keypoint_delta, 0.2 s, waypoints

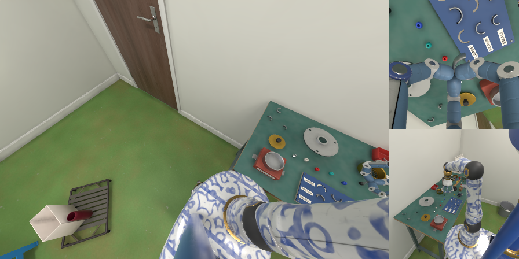R 575 457 56, 0 100 0, -100 0 9, 3, tips 0 -9 132, 9 4 132, -8 4 132. Base. Camera 625, 0 87 49, 100 0 0

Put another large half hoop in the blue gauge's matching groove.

R500500500496500500505500499t500501499i495498497m504500497 B500505500
